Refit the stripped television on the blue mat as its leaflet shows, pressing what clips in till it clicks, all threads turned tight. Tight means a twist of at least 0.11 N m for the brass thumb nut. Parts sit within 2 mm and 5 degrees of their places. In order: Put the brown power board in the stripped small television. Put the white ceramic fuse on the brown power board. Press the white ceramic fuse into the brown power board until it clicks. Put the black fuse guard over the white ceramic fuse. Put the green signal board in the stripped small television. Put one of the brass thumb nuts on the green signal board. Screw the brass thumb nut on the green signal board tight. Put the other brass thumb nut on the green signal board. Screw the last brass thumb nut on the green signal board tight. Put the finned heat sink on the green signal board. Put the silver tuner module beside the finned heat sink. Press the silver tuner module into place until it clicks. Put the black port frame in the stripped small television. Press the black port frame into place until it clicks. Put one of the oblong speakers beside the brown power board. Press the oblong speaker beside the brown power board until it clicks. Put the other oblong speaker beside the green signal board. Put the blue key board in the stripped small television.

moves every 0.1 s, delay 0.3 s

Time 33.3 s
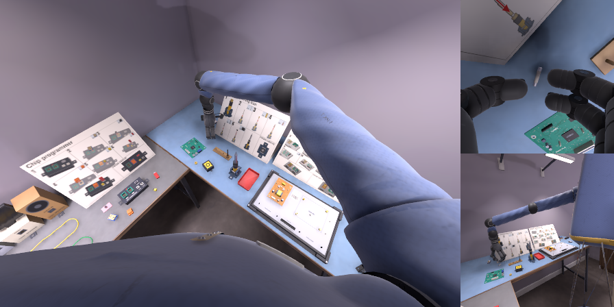C554 R471689425500600497505497400021t500477659i515520660m485520660e549573359 E514554

R497512497500494500500e489496500
R497513497501494500500
R498511498501495500500
R499511498
R500508499
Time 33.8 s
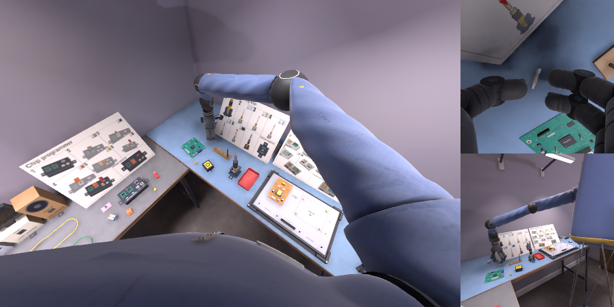C554 R470693424500600497511497401021t500477659i515520660m485520660e548571360 E514554

R500503499
R500500499
hold
hold
hold
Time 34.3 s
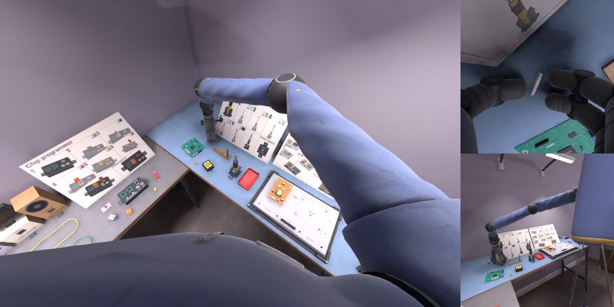C554 R470697424500600497514497401021t500477659i515520660m485520660e546574359 E514554

R500501499
R500504499
R499505499
R500504499
R500498498
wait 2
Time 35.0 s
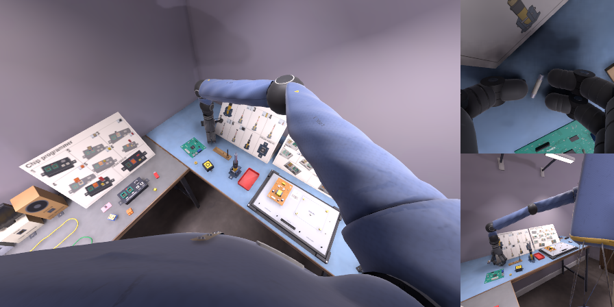C554 R470699424500600497514497401020t500478658i515520660m485520660e546575359 E514554

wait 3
Rt500505500i500495500m500495500
hold
Ri500495500m500495500
Rt500503500i500495500m500495500
Rt500503500i500495500m500495500
